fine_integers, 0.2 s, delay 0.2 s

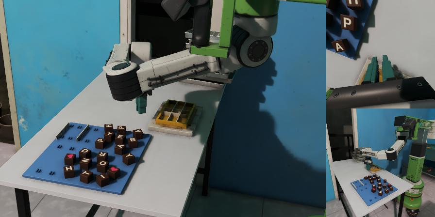R 699 -165 70, -1 0 -100, 60 -80 0, 14. Base. Camera 288 1256 811, 20 -87 -45, -97 -24 4
69925,-16455,6994,-29784,-9961,99,1362,0,0,0

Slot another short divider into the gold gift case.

79230,-8441,6972,-26364,-17084,34,1362,-7,4,0
